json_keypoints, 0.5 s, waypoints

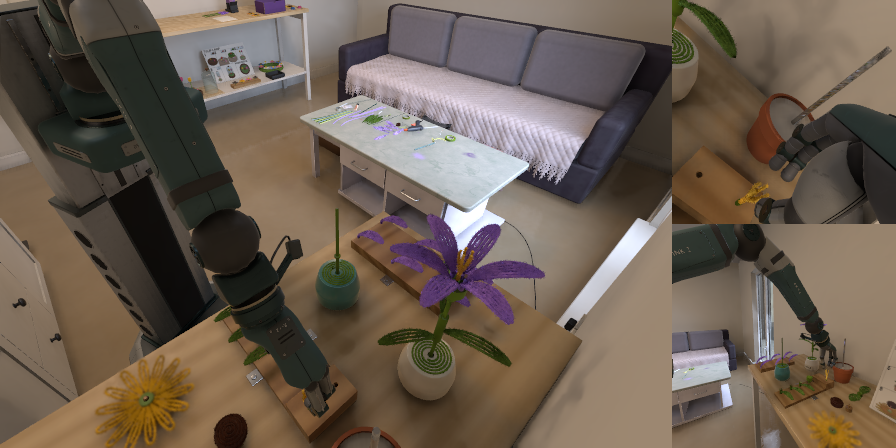R 684 -238 956, -1 1 -100, 92 -38 -1, 27, tips 15 25 124, 24 68 125, 6 67 125. Base. Camera 823 -403 1443, -35 66 -66, 88 47 -1
{"arm": {"points": [684.6, -239.2, 1076.2, 662.0, -229.4, 956.4, 705.9, -247.6, 956.1], "thumb": [15.4, 25.0, 123.7], "index": [23.7, 67.6, 124.9], "middle": [6.3, 67.5, 124.9]}, "base": [0.0, 0.0, 0.000]}

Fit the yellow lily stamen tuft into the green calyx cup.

{"arm": {"points": [684.3, -239.0, 1065.9, 661.8, -229.2, 946.1, 706.1, -247.6, 945.8], "thumb": [15.5, 25.0, 124.3], "index": [23.7, 67.1, 124.9], "middle": [6.3, 67.9, 125.0]}, "base": [0.2, 0.0, 0.000]}
